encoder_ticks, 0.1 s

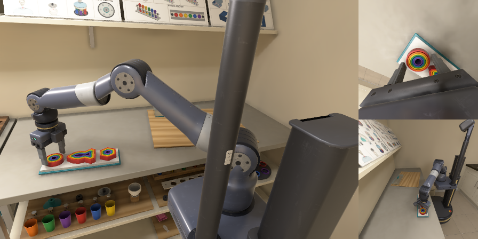R joints -54 66 38 -1 74 6, 440 524 44, 2 2 -100, 74 -67 1, 70. Torso joints 514. Base. Camera -360 388 558, 82 -37 -44, -38 -92 7
1431,2803,2483,2041,2887,2120,70,514,0,0,2048

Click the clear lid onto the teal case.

1441,2763,2493,2039,2916,2121,70,514,0,0,2048
